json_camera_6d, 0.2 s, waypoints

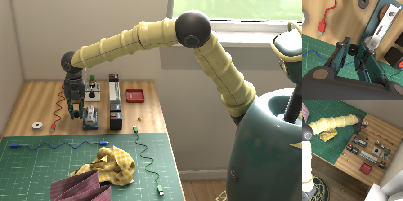R -311 49 1336, -7 84 54, 97 -6 22, 21. Base. Camera 877, 7 -84 -54
{"arm": {"position": [-0.311, 0.049, 1.336], "rotation": [-0.215, -0.545, 0.810, 0.974, -0.062, 0.216], "gripper": 0.021}, "base": [0.000, 0.000, 0.000]}

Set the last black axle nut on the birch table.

{"arm": {"position": [-0.327, 0.078, 1.345], "rotation": [-0.138, -0.548, 0.825, 0.988, -0.012, 0.157], "gripper": 0.012}, "base": [0.000, 0.000, 0.000]}
